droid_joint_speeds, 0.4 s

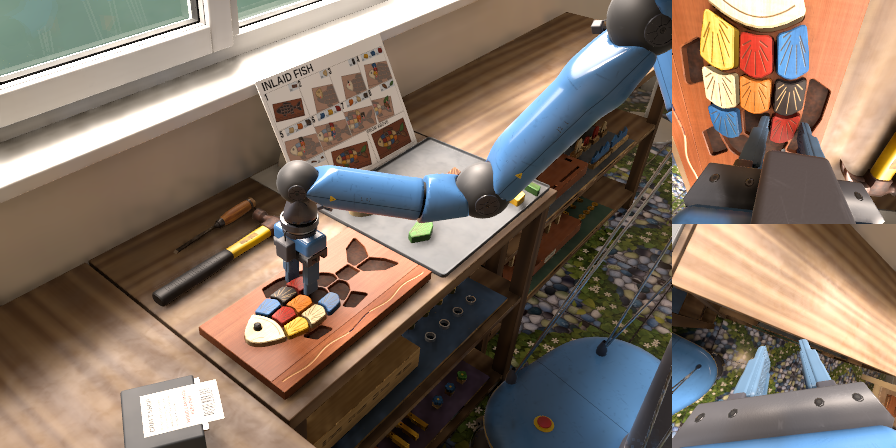R joints 12 -3 140 0 -108 120, 442 -292 200, 47 -10 -87, 64 -65 42, 42. L joints 54 27 72 0 -99 46, 381 635 33, -1 0 -100, 99 17 -1, 41. Torso joints 609. Base. Camera -441 1143 876, 66 -47 -59, -58 -82 1

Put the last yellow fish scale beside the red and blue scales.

[0.00, 0.00, 0.00, 0.00, 0.00, 0.00, 0.56, 0.00, 0.00, 0.06, 0.00, -0.07, 0.00, 0.49, 0.000, 0.000, 0.000, 0.000]
